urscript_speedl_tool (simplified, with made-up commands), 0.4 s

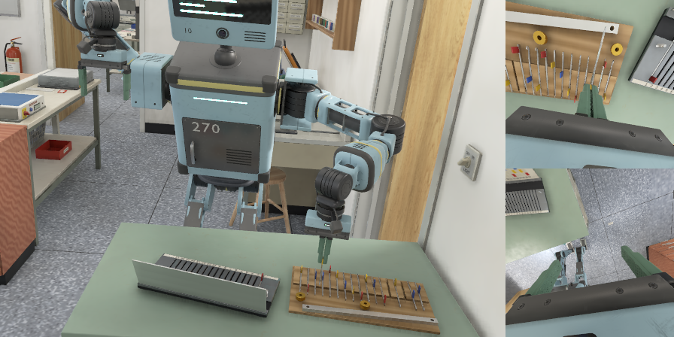R -387 307 1321, 0 100 0, -99 0 10, 110. L 233 638 1081, 0 100 -1, -98 0 20, 2. Base. Camera 1477, 3 35 94, 100 -8 0

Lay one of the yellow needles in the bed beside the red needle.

right: speedl(in_tool([0.000, 0.000, 0.000, 0.00, 0.00, 0.00]), a=5)
right: rq_move(0)
left: speedl(in_tool([0.079, 0.261, 0.003, 0.01, -0.01, 0.08]), a=5)
left: rq_move(255)
set_base([0.000, 0.000, 0.000])
